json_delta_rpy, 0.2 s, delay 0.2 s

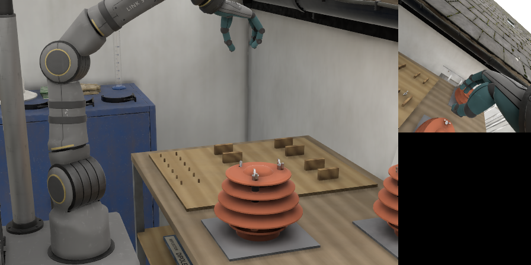R 438 -9 427, 20 18 -96, 97 -14 17, 34, tips 13 16 104, 20 62 105, 6 63 105. Base. Camera -31 -1295 628, 26 92 -28, 96 -28 -1

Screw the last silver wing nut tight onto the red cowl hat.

{"arm": {"position": {"x": 37.7, "y": 23.2, "z": -27.0}, "rotation": {"roll": -1.5, "pitch": 0.6, "yaw": 9.4}}}
